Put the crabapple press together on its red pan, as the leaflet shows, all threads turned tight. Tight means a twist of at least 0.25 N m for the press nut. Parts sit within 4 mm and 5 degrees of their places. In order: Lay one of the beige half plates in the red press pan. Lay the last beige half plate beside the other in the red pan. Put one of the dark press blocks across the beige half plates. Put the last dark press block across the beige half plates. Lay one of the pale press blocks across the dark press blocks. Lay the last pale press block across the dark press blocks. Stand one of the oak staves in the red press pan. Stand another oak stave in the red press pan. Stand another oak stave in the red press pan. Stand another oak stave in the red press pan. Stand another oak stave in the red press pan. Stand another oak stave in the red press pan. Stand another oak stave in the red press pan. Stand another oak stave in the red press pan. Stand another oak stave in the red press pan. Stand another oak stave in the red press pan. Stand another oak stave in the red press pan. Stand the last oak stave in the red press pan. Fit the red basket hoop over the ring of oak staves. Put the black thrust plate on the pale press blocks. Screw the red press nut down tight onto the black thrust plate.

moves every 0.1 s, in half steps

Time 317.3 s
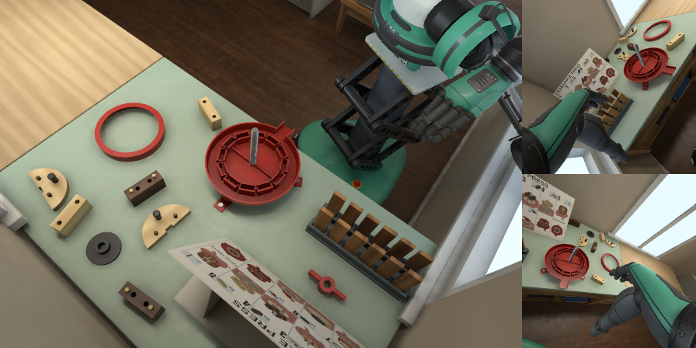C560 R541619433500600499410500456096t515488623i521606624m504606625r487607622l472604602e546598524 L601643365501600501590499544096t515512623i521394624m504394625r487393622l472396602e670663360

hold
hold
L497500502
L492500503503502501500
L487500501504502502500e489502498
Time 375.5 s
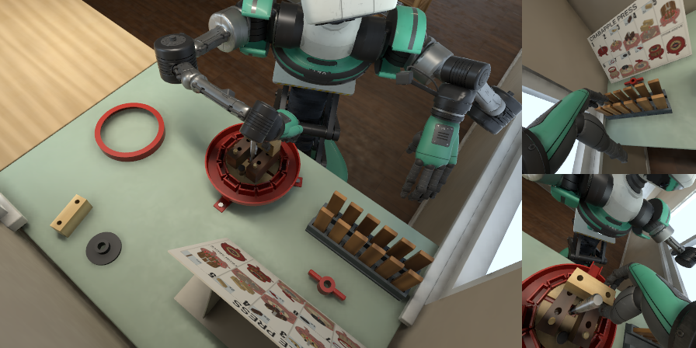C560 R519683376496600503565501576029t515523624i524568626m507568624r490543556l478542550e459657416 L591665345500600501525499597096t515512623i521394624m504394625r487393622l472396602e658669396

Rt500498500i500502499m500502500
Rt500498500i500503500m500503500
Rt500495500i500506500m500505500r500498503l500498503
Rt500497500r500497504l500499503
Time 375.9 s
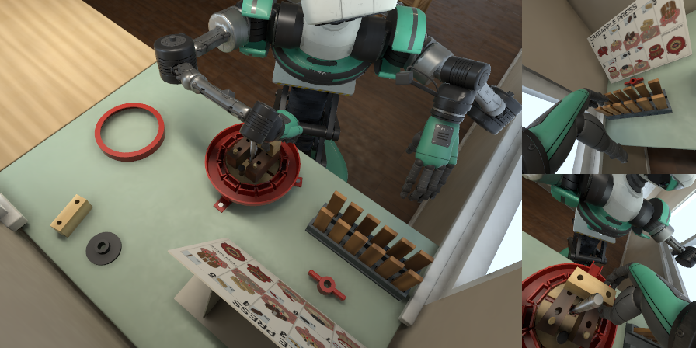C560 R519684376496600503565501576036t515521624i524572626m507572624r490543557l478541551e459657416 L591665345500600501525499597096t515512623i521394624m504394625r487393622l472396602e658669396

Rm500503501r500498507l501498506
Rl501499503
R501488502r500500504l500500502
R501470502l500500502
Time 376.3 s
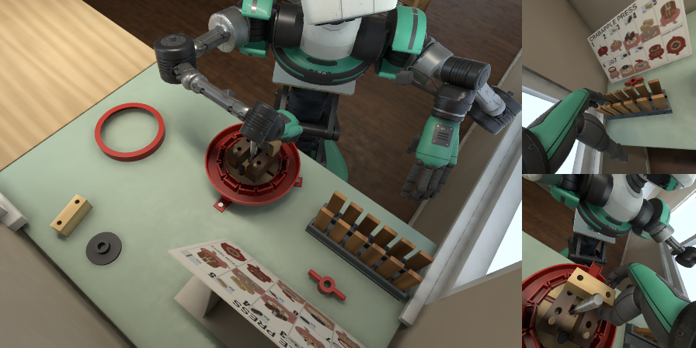C560 R519683376496600503566501576041t515519624i524575626m507575625r490540564l478540556e459657416 L591665345500600501525499597096t515512623i521394624m504394625r487393622l472396602e658669396

R498444501497504499500t500496500i500503500m500504500r500500502e505472504
R494418502495510496500r500500502e500462512
R475408497493518493500l500500502e490466521
R441416490489524490500e476476529
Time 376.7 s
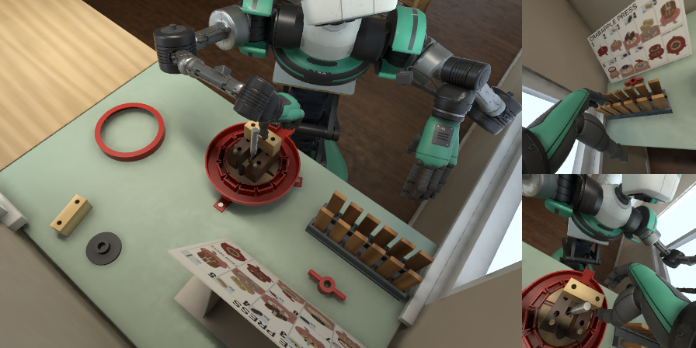C560 R517667376499600500571501570048t515515624i524578626m507579625r490540566l478540558e459650418 L591665345500600501525499597096t515512623i521394624m504394625r487393622l472396602e657670395

R411448483488528489500e458494541
R392496479485530488500e442514554
R385528476484532489500e439530560
R385540476484534489500e441536564
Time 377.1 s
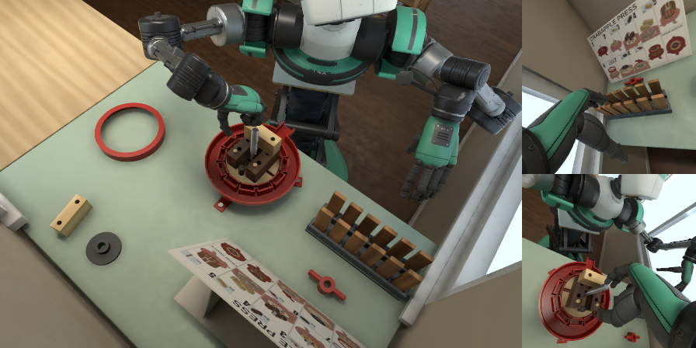C560 R495664371506599488585501553048t515515624i524578626m507579625r490540566l478540559e448652429 L591665345500600501525499597096t515512623i521394624m504394625r487393622l472396602e657670395

R388542477482536490500e448536567
R388546477479538492500e453534568
R389544478477538493500e460530568
R389544478477538493500e468530568
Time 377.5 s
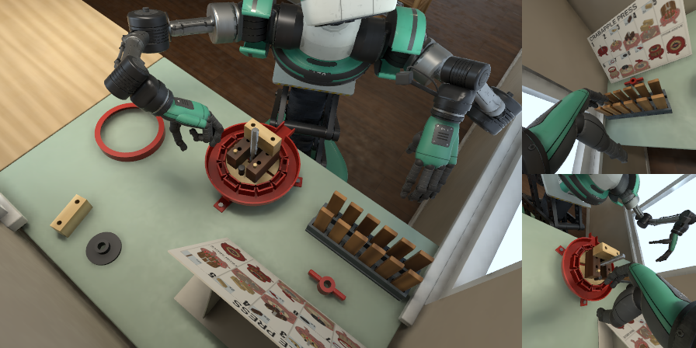C560 R471673365508596472596500526048t515515624i524578626m507579625r490540566l478540559e437660444 L591665345500600501525499597096t515512623i521394624m504394625r487393622l472396602e657670395

R389542478478538495500
R389544478477538498500
R391546477477538501500
R391544475477538501500
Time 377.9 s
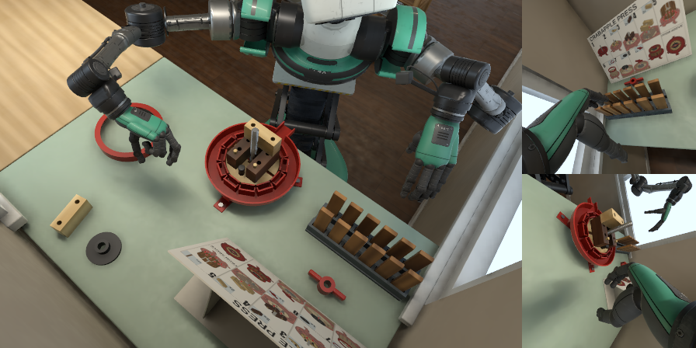C560 R446683360499589455600500498048t515515624i524578626m507579625r490540566l478540559e433665456 L591665345500600501525499597096t515512623i521394624m504394625r487393622l472396602e658669396

R391544475478536502500
R392544476479534504500
R394544475482534505500
R393544473482532505500
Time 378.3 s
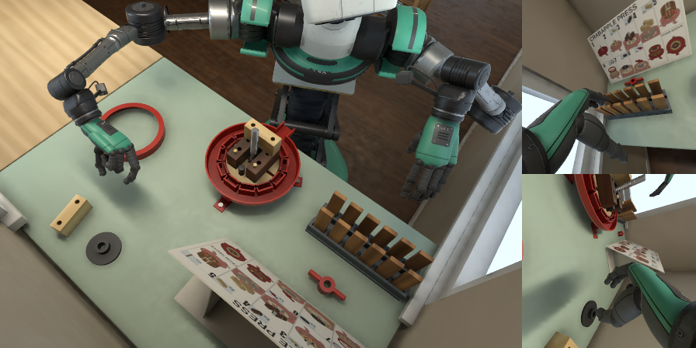C560 R421693354484581444596500472048t515515624i524578626m507579625r490540566l478540559e432669461 L591665345500600501525499597096t515512623i521394624m504394625r487393622l472396602e658669396

R395544472483528506500
R400542474485524507500e501504476
R422536478490516504500
R456528487495508503500
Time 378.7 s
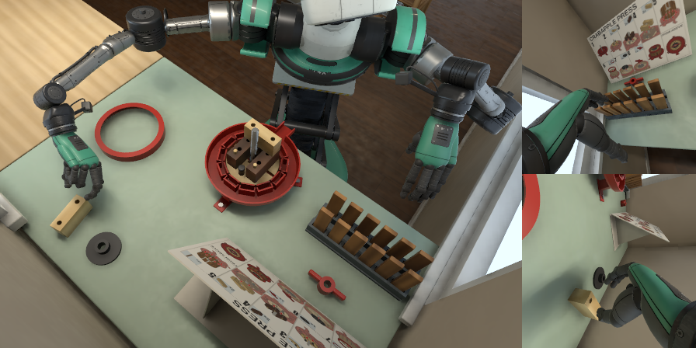C560 R399702349471575440589499455048t515515624i524578626m507579625r490540566l478540559e432671457 L591665345500600501525499597096t515512623i521394624m504394625r487393622l472396602e657670395

R484522494
R498512497
hold
R500500500
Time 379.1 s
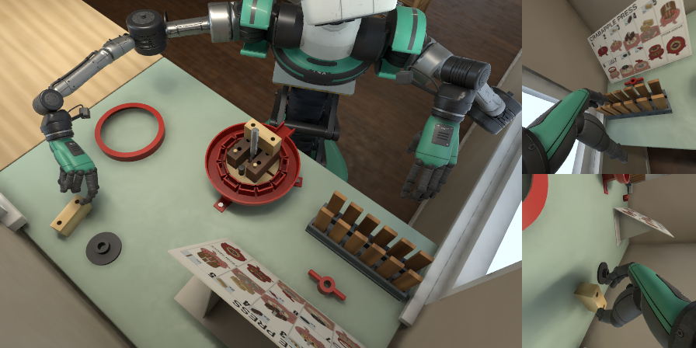C560 R397705348469574440589500454048t515515624i524578626m507579625r490540566l478540559e433671455 L591665345500600501525499597096t515512623i521394624m504394625r487393622l472396602e657669395

R500500500
hold
hold
hold
R501520497
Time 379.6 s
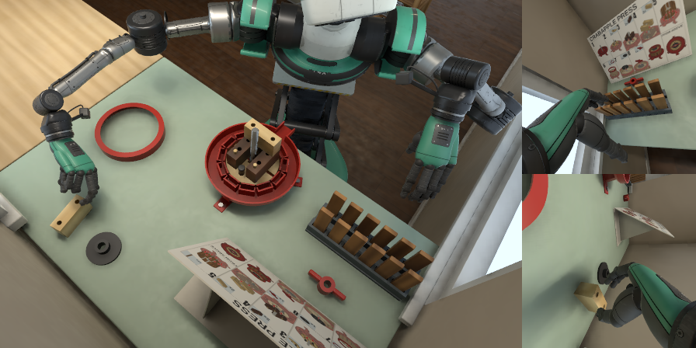C560 R397705348469574440589500454048t515515624i524578626m507579625r490540566l478540559e433671455 L591665345500600501525499597096t515512623i521394624m504394625r487393622l472396602e657669395

R501542494
R500542496
R501530497t500503500i499497500m500497500
R500516500t500505500i499494500m500495500
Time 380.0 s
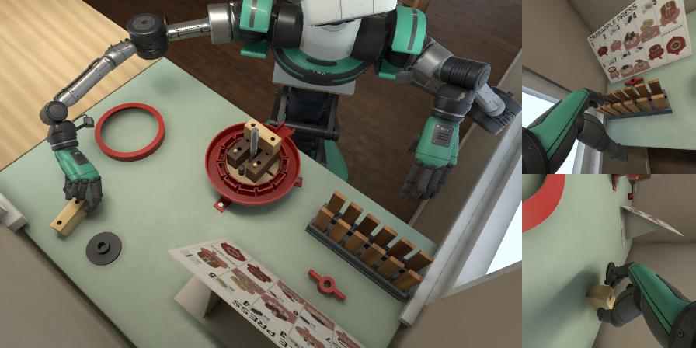C560 R397713347469574440589500454047t515516624i524577626m507578625r490540566l478540559e433674454 L591665345500600501525499597096t515512623i521394624m504394625r487393622l472396602e657670395

R501504502t500505500m500495500
Rt500504500i500495500m500495500
Rt500503500i500495500m500495500
Rt500503500i500494500m500495500
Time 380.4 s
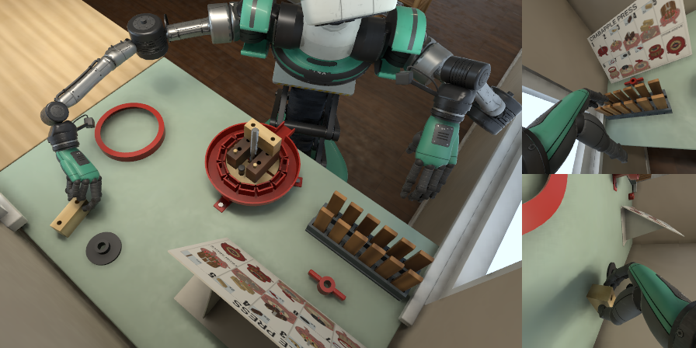C560 R397714347469574440589500454034t515521624i523569626m507570625r490540566l478540559e433674455 L591665345500600501525499597096t515512623i521394624m504394625r487393622l472396602e657669395

Rt500503500i500494500m500495500
Rt500504500i500494500m500495500
Rt500499500i500500499m500495500
Rt500501500i500498499m500499499
Rt500508499i500495499m500497499r500500499l501500499
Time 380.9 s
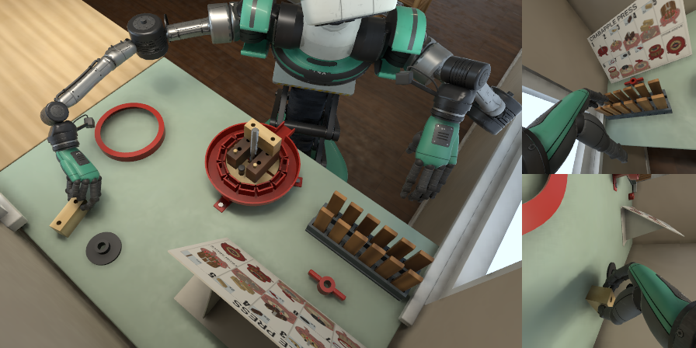C560 R397714347469574440589500454030t515521624i524566625m507566626r490540566l478540559e433674455 L591665345500600501525499597096t515512623i521394624m504394625r487393622l472396602e657669395

Rt501516497i499492499m499495498r500500497l501500497
R503496501500498500500t502519495i499490497m499492497
R511482502500496500500r500500497l501500497
R526464507500494500500t502518496i499489497m500491497r500500497
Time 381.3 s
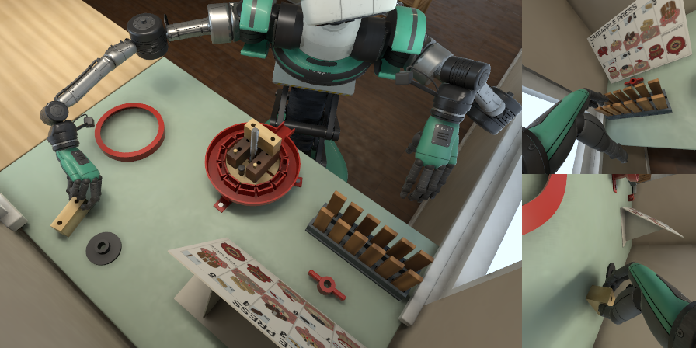C560 R398713347470574440590500456027t515523624i524565625m506566625r490540563l479540556e433674455 L591665345500600501525499597096t515512623i521394624m504394625r487393622l472396602e657670395

R562456520500482500500r500500497l500500498
R596454531500466500500r500500497l500500498
R614454537500456500500
R615454536500450500500t502519495m499492497r500501497l500501498
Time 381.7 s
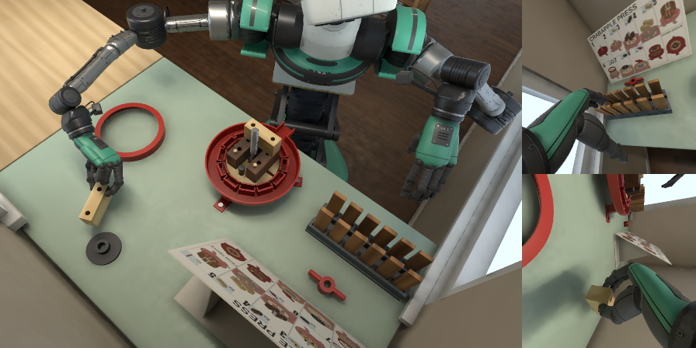C560 R417703352483574435597501476027t515523624i524564626m507565625r491540560l479540554e431672463 L591665345500600501525499597096t515512623i521394624m504394625r487393622l472396602e657669395

R615454536500446500500
R614454534501442497500e501488497
R616454533501440497500r499501498l500501498
R616454533500440500500
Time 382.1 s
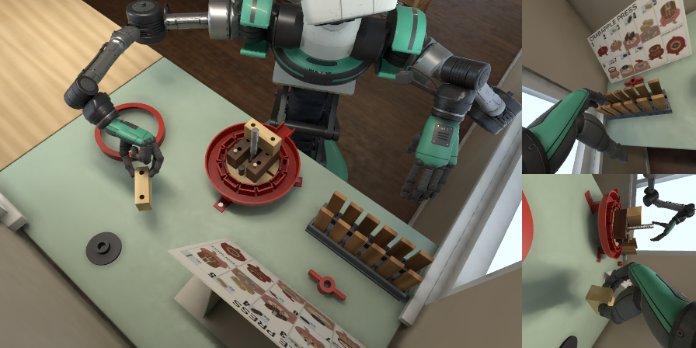C560 R443693360511574434599500517027t515523624i524564626m506565626r490541557l479541552e431670464 L591665345500600501525499597096t515512623i521394624m504394625r487393622l472396602e657669395

R615456531502440499500
R616454530502442499500r500502499
R616454530500444500500
R616454530500448500500e511486455
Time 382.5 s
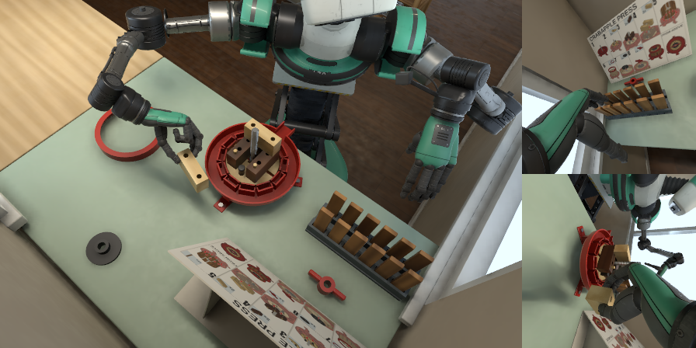C560 R468684367537574444583501556027t515523624i524564626m506565626r490543556l478542551e432669456 L591665345500600501525499597096t515512623i521394624m504394625r487393622l472396602e657669395

R614454529502454499500e513480454
R605460528502464499500
R574482519501478497500
R540500510499490498500
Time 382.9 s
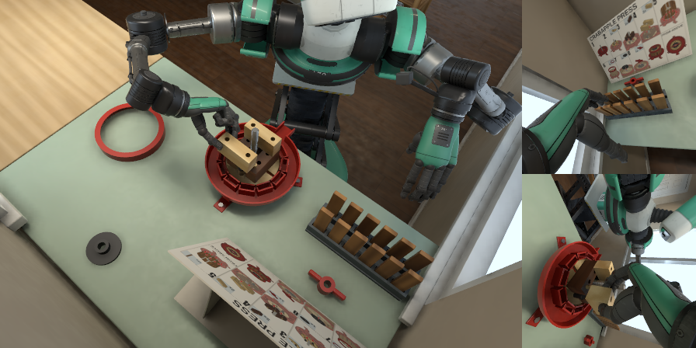C560 R491676373550574456565501576027t515523624i524564626m506565626r490543555l478542551e435666448 L591665345500600501525499597096t515512623i521394624m504394625r487393622l472396602e657670395

R516508506
R507504503
hold
hold
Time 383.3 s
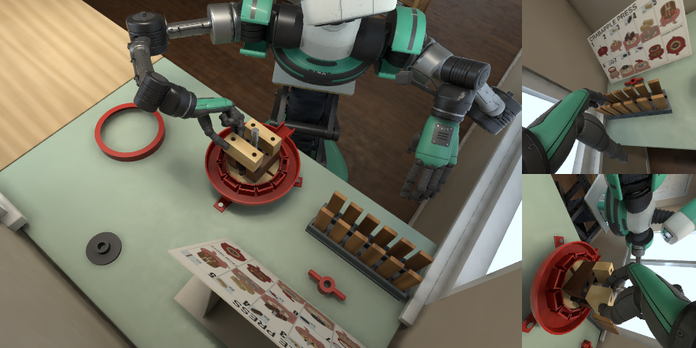C560 R493678373551574457564501577027t515523624i524564626m506565626r490543555l478542551e435666448 L591665345500600501525499597096t515512623i521394624m504394625r487393622l472396602e657670395

hold
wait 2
R503504505498502494500i498489497
R506510510498502489500
R506510513496502490500
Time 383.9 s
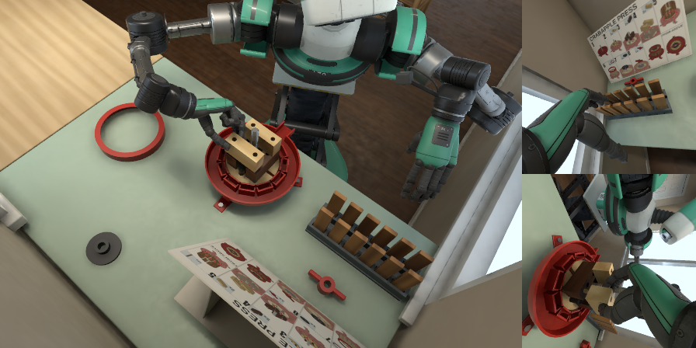C560 R494679374554572456565498576027t515523624i524564626m506565626r490543555l478542551e434667450 L591665345500600501525499597096t515512623i521394624m504394625r487393622l472396602e657670395

R504508510496502493500
R503508505498502494500
R501512502
R500514500
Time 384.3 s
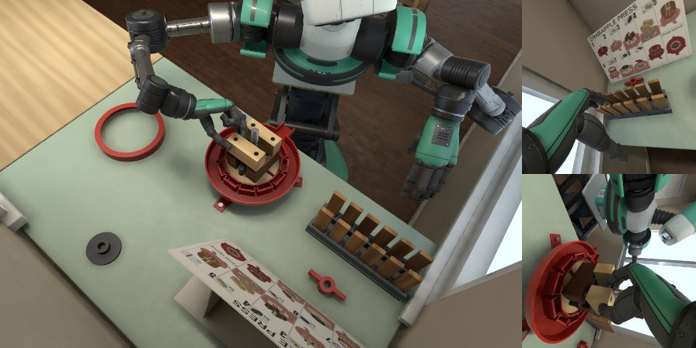C560 R494681375556569454566497575027t515523624i524564626m506565626r490543555l478542551e433669453 L591665345500600501525499597096t515512623i521394624m504394625r487393622l472396602e657670395

R498514501
R499512503
R501508502
R500504500
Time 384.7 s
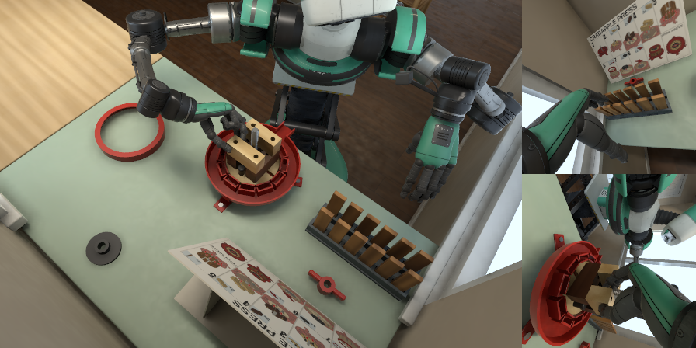C560 R494684375556569454566497575027t515523624i524564626m506565626r490543555l478542551e433669454 L591665345500600501525499597096t515512623i521394624m504394625r487393622l472396602e657670395

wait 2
Rt502509498i499494498m500496498
Rt501500500i500499500m500499500
Rt500499500i500501500m500501500
R500502500t500499500i500502500m500502500
Rt500499500i500502500m500503500
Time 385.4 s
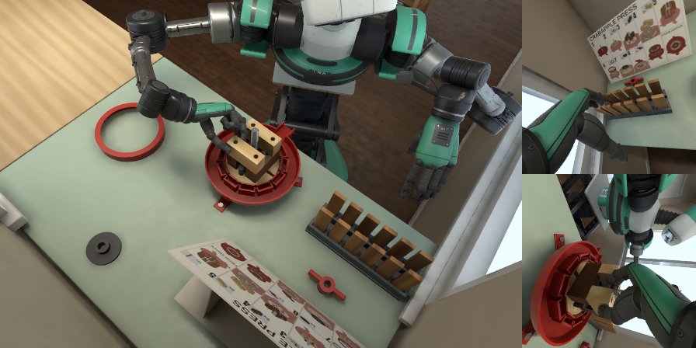C560 R494684375556569454566497575031t514520624i524566626m506567626r490543555l478542551e433670454 L591665345500600501525499597096t515512623i521394624m504394625r487393622l472396602e657670395

Rt500498500i500503500m500503500
Rt500494500i500510500m500508500r500498504l500499503
Rt500496500i500508500
Rt501500500r500498507l501498506
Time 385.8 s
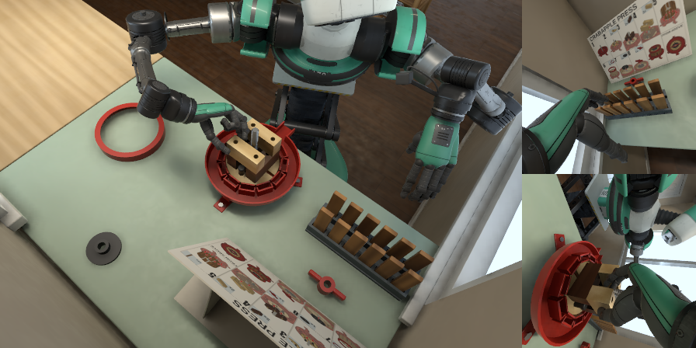C560 R494684375556569454566497575043t514516624i524574626m506574626r490541559l478541553e433670454 L591665345500600501525499597096t515512623i521394624m504394625r487393622l472396602e657670395

Rl500499503
R501488502r500500504 L511494514e515494512
R501468502t500501500r500500502l500500502 L529486538499500498500e537482531
R504444502502514503500t500505500i500493500m500495500r500500503l501500504 L547478563e547480544
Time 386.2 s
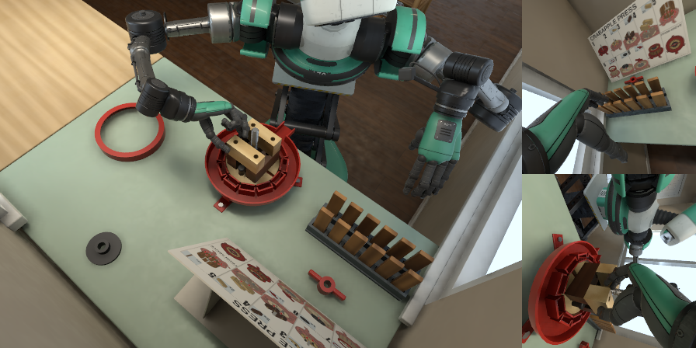C560 R494682375556569454566497575042t515518624i524575626m506575626r490541564l478540556e433669453 L592664347500600501525499597096t515512623i521394624m504394625r487393622l472396602e661668398

R507424503505536508500 L559476578e557480559
R512420500509554511500t500505500i500493500m500494500 L555478572e553482561
R520428494513562509500t500504500m500496500 L538484549502500499500e534488542
R530442483514564507500t500504500 L522490527
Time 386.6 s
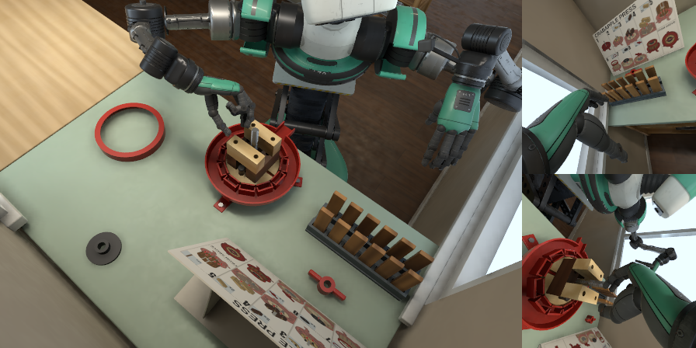C560 R496665374533576443588498548029t515524624i524567626m506568626r490541566l479539560e433664456 L604659363500600500525500597096t515512623i521394624m504394625r487393622l472396602e671664410

R539462472516564506500t500503499i499498499m500497499r500500499l500500499 L509496511
R547476465515564505500t500502500i500500499m500499500r500499500e510470475 L504496502
R550490466515564502500e515468471 L501498502
R549500469513564499500e519464467
